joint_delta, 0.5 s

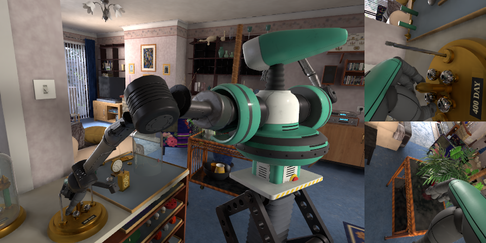R joints 101 78 -40 99 -94 112 -163, 380 -426 1332, 0 -1 -100, 100 -1 0, 96, tips 15 -12 123, 21 106 124, 4 106 125, -13 107 122, -28 104 102. L joints 60 116 -102 98 12 5 46, 272 671 870, 13 44 -89, -97 23 -3, 14, tips 15 -27 124, 15 -67 125, 7 -45 64, -10 -41 57, -22 -41 51. Torso joints 297. Base. Camera -447 641 1332, 85 -48 -22, -48 -87 4

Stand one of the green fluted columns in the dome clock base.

Rt500500500 L306600686561519542579501t500500500i500498500m499501509r500501507l501502507 B500500500
